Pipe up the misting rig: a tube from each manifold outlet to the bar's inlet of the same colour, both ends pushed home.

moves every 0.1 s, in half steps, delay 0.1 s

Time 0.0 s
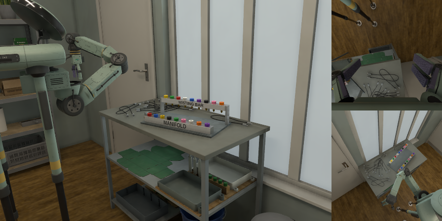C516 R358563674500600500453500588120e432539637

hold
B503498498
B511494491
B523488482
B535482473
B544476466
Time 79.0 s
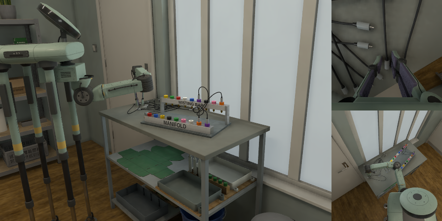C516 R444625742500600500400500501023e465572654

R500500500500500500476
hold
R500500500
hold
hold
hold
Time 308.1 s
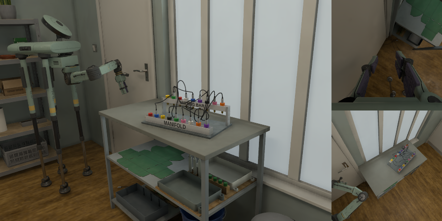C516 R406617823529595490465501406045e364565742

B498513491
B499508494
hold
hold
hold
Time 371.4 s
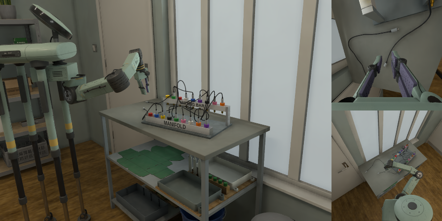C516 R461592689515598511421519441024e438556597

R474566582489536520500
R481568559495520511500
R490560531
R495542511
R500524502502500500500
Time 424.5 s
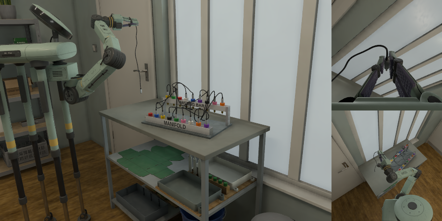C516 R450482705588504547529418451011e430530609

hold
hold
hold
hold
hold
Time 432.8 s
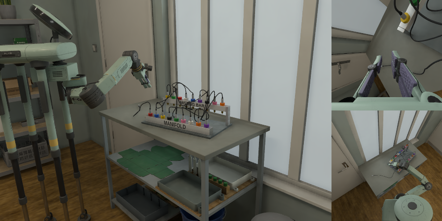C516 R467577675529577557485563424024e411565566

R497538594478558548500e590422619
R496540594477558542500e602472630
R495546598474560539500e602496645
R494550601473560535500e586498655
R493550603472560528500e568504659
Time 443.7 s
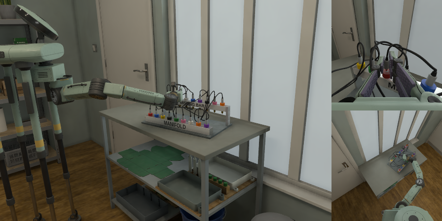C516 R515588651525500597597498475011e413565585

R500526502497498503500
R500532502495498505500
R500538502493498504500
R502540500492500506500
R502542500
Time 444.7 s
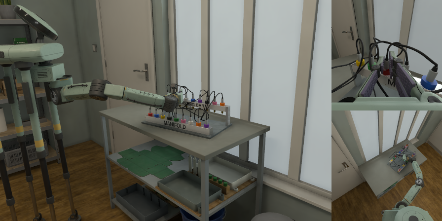C516 R516590651525500597597498475011e413566585

R498496501
hold
R498496501502500500500
hold
hold
R498496501500498500513
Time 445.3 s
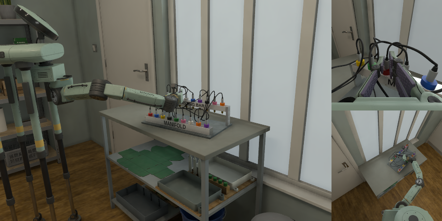C516 R516590651525500597597498475011e413566585

hold
R498496501502500500500
hold
hold
hold
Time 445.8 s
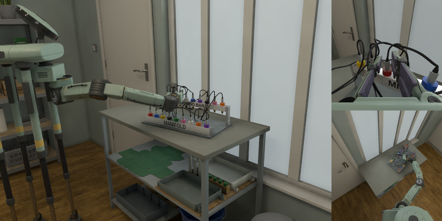C516 R515589651525499597597498475024e413566585

hold
hold
R495500480
R490500458
R484496432
R479490419
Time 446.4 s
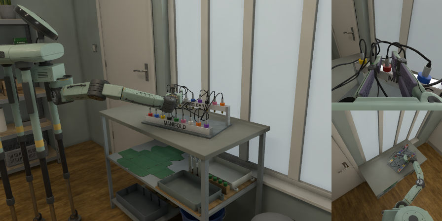C516 R514589646525499597597498475024e412566583

R473474409
R468460414
R452448428502502499500
R433450444504508499500
R415464459506514499500
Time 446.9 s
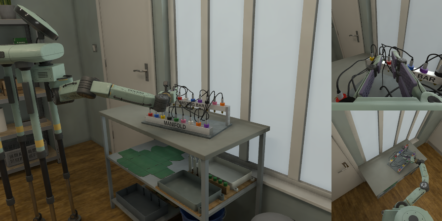C516 R504580624527498596596498473024e402561575

R403480474506516499500
R399492492507516498500
R397500501507516498500e379474456
R407502508506512499500e396492464
R425500510504506501500e415510471
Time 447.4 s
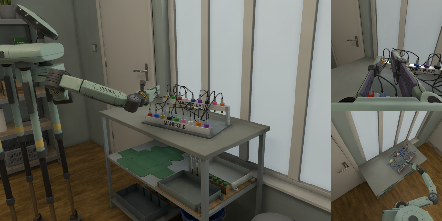C516 R478576620542493590591499458024e371548560

R444498511502502500500e439512481
R463496509e463502493
R482498506e486496499
Re498498500
hold
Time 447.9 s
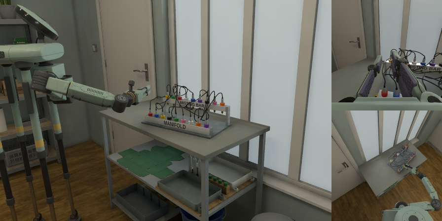C516 R467575623544492589590500456024e356549556

hold
R500518498500502500500
R501540496500504500500
R504562484496510501500
R508576475493518504500
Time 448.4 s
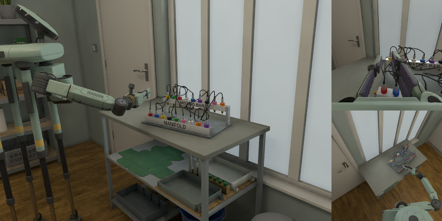C516 R468581622546492589589500454024e357551556

R510586469490526506500
R513590472490528506500
R518582486493518504500
R520566503498508501500
R518546513
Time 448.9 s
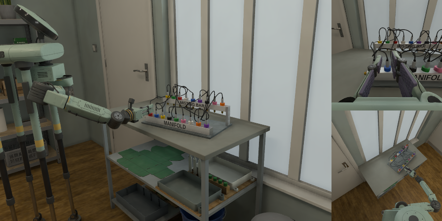C516 R471603616561499579579500439024e354561552

R513526515
R508512510
R505506505
hold
hold
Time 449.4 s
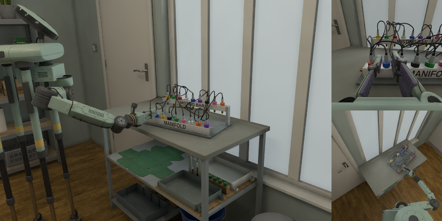C516 R474608619562499578578500438024e358567552

hold
hold
R509500515
R518500529
R521500532
R517500523
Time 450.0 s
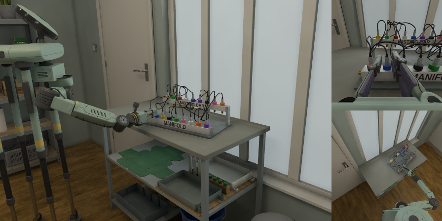C516 R477608623562500578578500438024e361568552

R511498515
R508500510
hold
hold
hold
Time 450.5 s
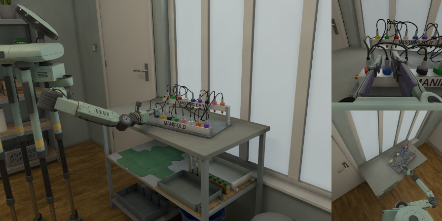C516 R479608626562499578578500438024e363569552

R500498500500500500476
hold
R500500500
hold
hold
hold
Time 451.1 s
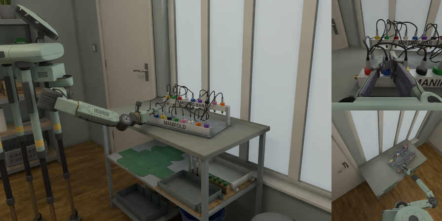C516 R479608625562499578578499438012e363569552

hold
hold
hold
hold
hold
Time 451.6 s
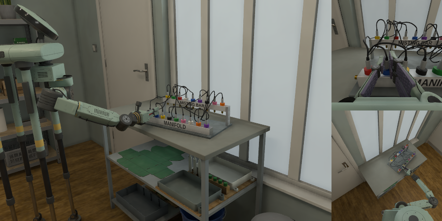C516 R479608625562499578578499438011e363569552

hold
R498502501502500500500e498506500
R498504500504500501500e495516497
R498512500501500502500
R500518500499500506500
R500526498496500507500
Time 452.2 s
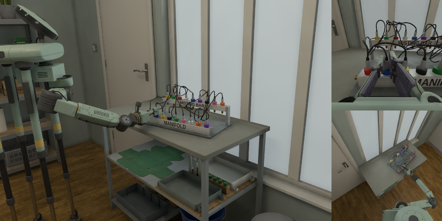C516 R479608625563498578578500437011e362571552

R500532498494500507500
R500534498
R500532498
R500524500497500505500
R498514500499500504500
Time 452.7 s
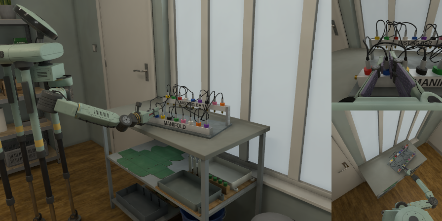C516 R479608625562498578578500438010e363571552

R498506501500500502500
R498500501502500500500
R498498501
hold
hold
R498498501502498500513
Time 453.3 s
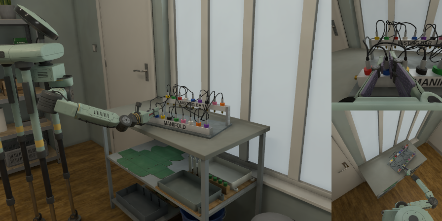C516 R479608625563498578578500437010e362571552

hold
hold
R500500502500500500500
R500502500
hold
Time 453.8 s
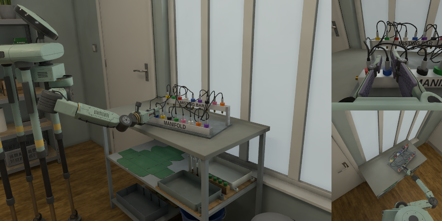C516 R478608626562497578578501438024e363571552

hold
hold
R491502487
R480502472
R465494456
R459482449
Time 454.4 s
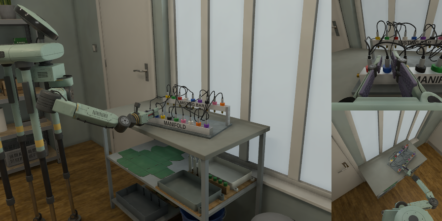C516 R476608623562497578578501438024e360570552

R459462451
R462444462
R468428478e454446509
R475422492
R481430502
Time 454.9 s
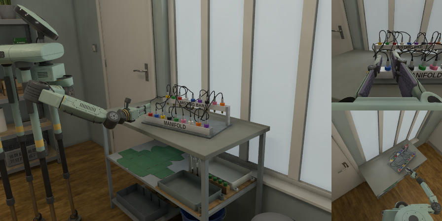C516 R466595612562498578578501438024e346555553

R483438502
R487456503e478478507
R491472502e481494502
R496486501e490502500
Re496504499
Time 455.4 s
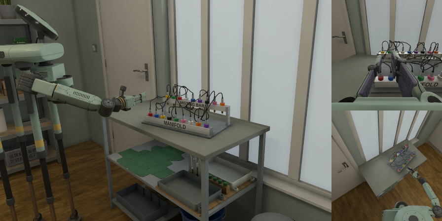C516 R462582613562498578578501438024e341549555

R500500500
hold
hold
hold
hold
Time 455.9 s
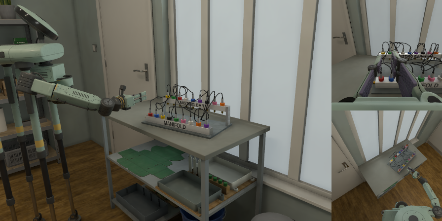C516 R462582613562497578578501438024e340550555

hold
hold
hold
hold
hold
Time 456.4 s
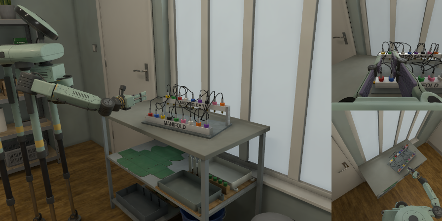C516 R462582613562497578578501438024e340550555

done
